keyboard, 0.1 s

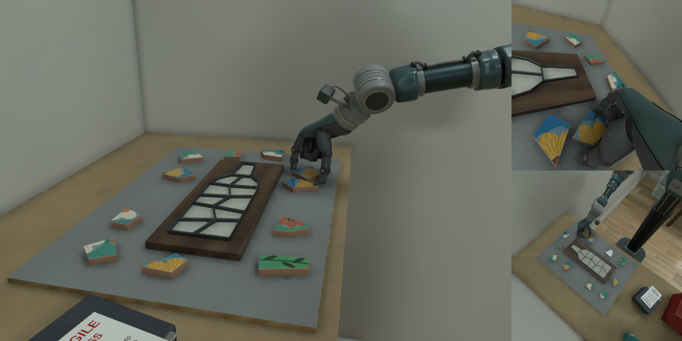R 113 331 854, -20 97 -14, -56 0 83, 52, tips 15 1 124, 15 93 125, 6 43 74, -10 40 66, -21 39 59. Base. Camera 354, 0 36 93, 100 0 0

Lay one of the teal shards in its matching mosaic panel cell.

> r1 x1 thumb 0 2 0 index 0 -2 0
